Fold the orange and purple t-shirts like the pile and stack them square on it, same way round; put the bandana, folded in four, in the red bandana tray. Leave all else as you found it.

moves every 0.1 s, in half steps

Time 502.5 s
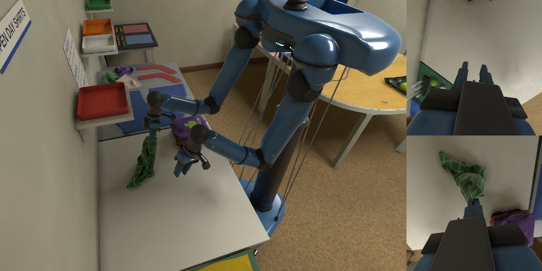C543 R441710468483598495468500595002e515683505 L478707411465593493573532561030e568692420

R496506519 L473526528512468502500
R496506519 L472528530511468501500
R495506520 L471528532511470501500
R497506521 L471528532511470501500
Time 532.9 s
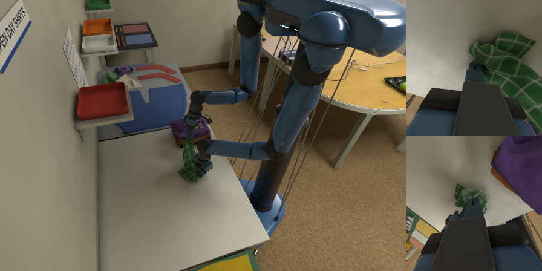C543 R487721480482595476532528591002e566677532 L504757447496600505431493572002e581678423

hold
hold
L500506500
hold
L500504500
hold
hold
hold
hold
L500506500
hold
L500504500
hold
hold
hold
hold
L500506500
hold
L500504500
hold
hold
L500504500500500500525
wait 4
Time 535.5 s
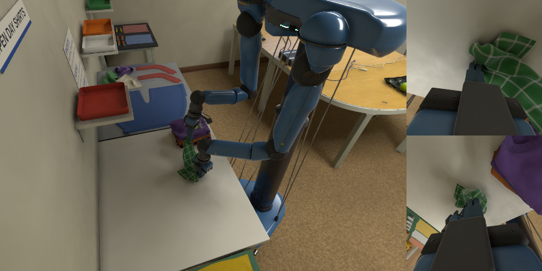C543 R487721480482595476532528591002e566677532 L504757447496600505431493572002e581678423

hold
hold
hold
L503506499
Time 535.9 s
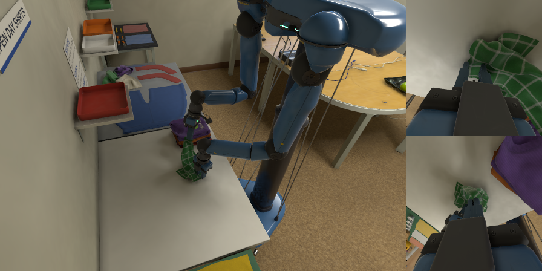C543 R487721480482595476532528591002e566677532 L503756448495600505431493572026e581678423

hold
hold
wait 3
L503506499497502498500
L502506501491502492500
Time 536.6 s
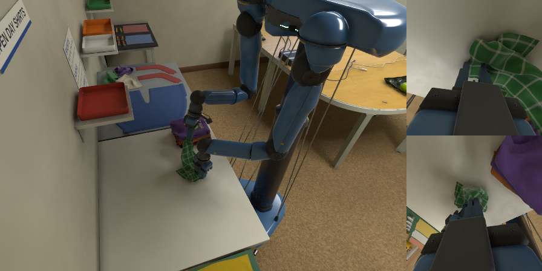C543 R487721480482595476532528591002e566677532 L504756448496600504431494572026e580678423

L502504501492500491500
L500504500
L500504500
hold
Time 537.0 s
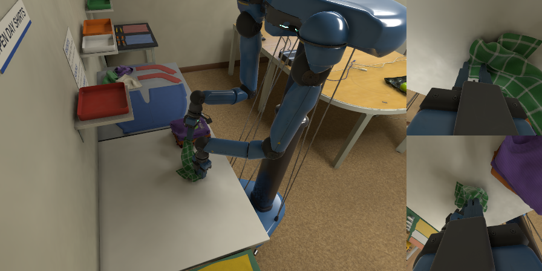C543 R487721480482595476532528591002e566677532 L503757448500600500431500573027e578678424

hold
hold
L500504500498500499490
L502504501498500499490
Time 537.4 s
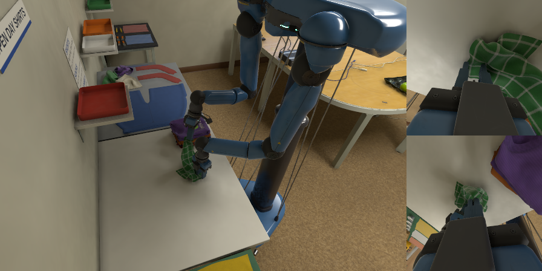C543 R487721480482595476532528591002e566677532 L503757448500600500431500573027e577678424

L503504499500500500490
hold
hold
L500504500500500500491
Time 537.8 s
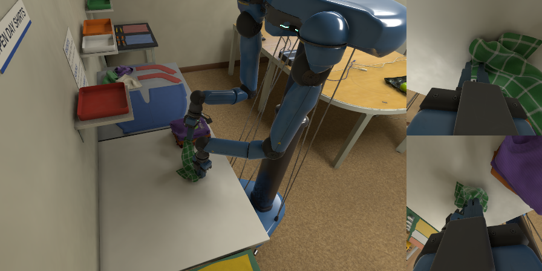C543 R487721480482595476532528591002e566677532 L504757448499600500431500573017e578678424

L500504500500500500491
L500504500498500499495
hold
hold
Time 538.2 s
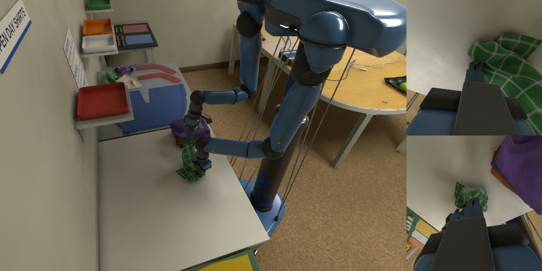C543 R487721480482595476532528591002e566677532 L504757448500600499431500573002e577678424

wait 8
L500502500
hold
L500504500
hold
hold
hold
hold
hold
hold
hold
L501502498
hold
L500504500
hold
hold
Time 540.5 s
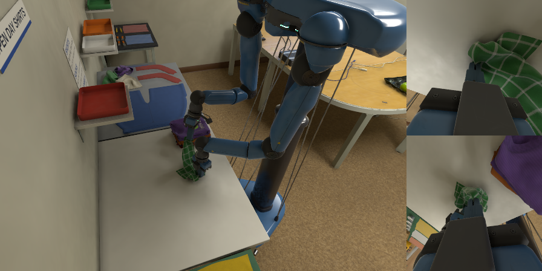C543 R487721480482595476532528591002e566677532 L504757448500600499431500573002e577678424

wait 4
L500502500
hold
hold
L500504500
hold
hold
hold
L500502500
hold
hold
L500504500
hold
hold
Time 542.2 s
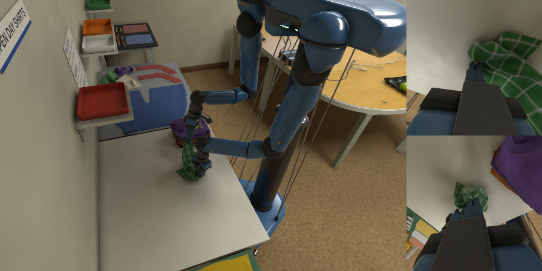C543 R487721480482595476532528591002e566677532 L503757448500600499431500573002e577678424

hold
hold
L500502500
hold
hold
L500504500
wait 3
L500502500
hold
hold
L502504501
hold
hold
L501498498501500498534
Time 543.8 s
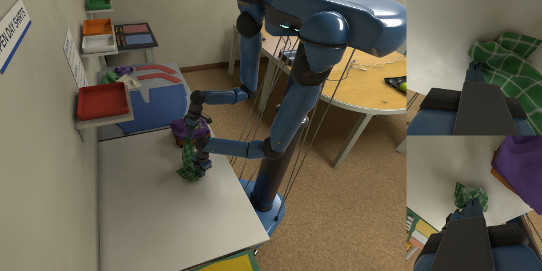C543 R487721480482595476532528591002e566677532 L504757448500600499431500573002e577678424

L501494498
R500498500 L500486500
R501496498 L501478498502502501500
R499488493499500502500 L509470489502504508500
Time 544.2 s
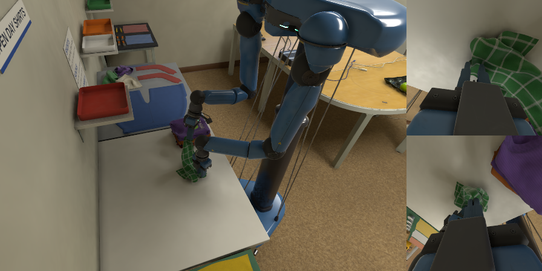C543 R487720479482595476532529590002e566677532 L504753447499600501432499573027e578678424

R498478487498502503500 L515462477503508515500
R497470480497504505500 L521460471504512518500
R498466476496504507500 L523462467502512522500
R497464473496506507500 L524466465499514522500
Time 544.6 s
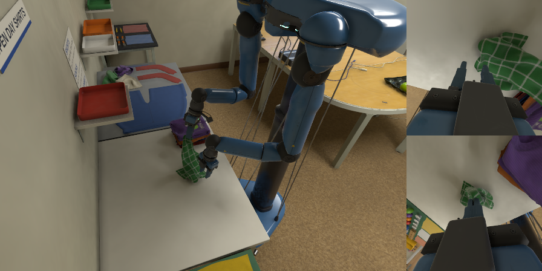C543 R486714475477594474533532589002e565677532 L508745440485599503439488578036e593678420

R494462469494506506500 L521466466496516523500
R494460467494508506500 L519468467491518525500
R493456464493508508500 L518472469486518524500
R494456462492508509500 L515478469485518523500
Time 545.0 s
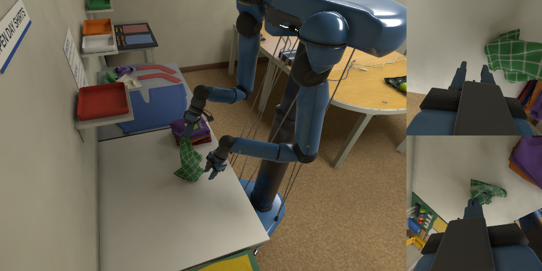C543 R484704467470591472536538585002e561678531 L513738433467595499453484587036e608675417

R494458462492508509500 L514480471482516524500
R494458462493508508500 L512482475480516523500
R492458461493510508500 L510484478480516523500
R492460461492510507500 L507486479480516523500
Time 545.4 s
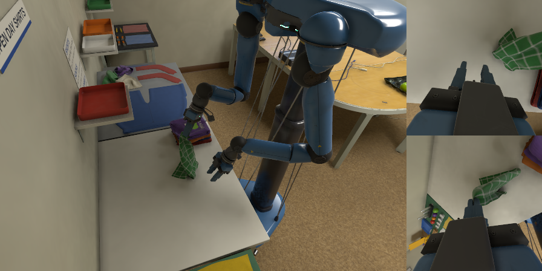C543 R483695459463588470539545580002e556678528 L515734428450586491467490594036e619671413

R493460459492508507500 L508486482482516524500
R493460459493508508500 L507486483482516524500
R493460459493508508500 L505486487484516525500
R493460459491508508500 L502484492485514526500
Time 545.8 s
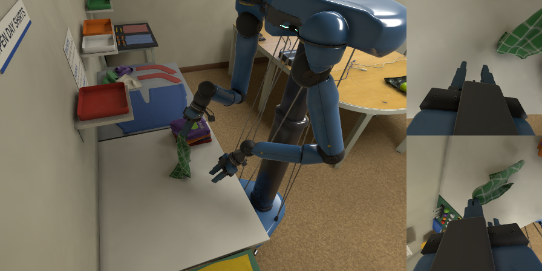C543 R481686450456584467541551575002e551678523 L516731424434574488480498598036e628667409

R493460459491508508500 L500484496487514527500
R492460461493508508500 L492484498489516528500
R492462461493506508500 L488484498492516530500
R492466461492506507500 L483486497497514530500
